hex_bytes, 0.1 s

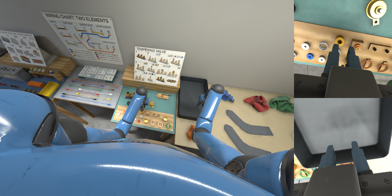R 448 741 356, 0 100 0, 98 0 -19, 36. L -35 774 364, 0 100 0, 98 0 -19, 19. Base. Head 11 60. Camera 882, 0 87 50, 100 0 0

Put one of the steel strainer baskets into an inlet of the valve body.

8008008008008008009F17237DC881800800800CC9800800800800800
